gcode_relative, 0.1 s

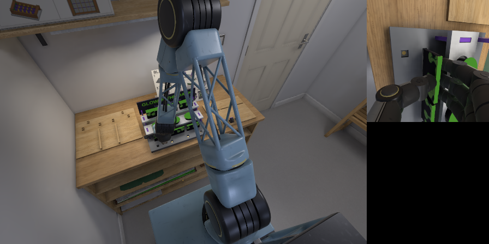R 607 70 942, 45 0 -89, 89 -2 45, 0, tips 0 3 169, 30 26 179, 0 27 179, -30 27 179. Base. Camera 11 174 1780, 59 -25 -77, -38 -92 0

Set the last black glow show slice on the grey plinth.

G91 G1 X0.0 Y0.0 Z-1.0 A0.0 B0.0 C0.0 S0.0
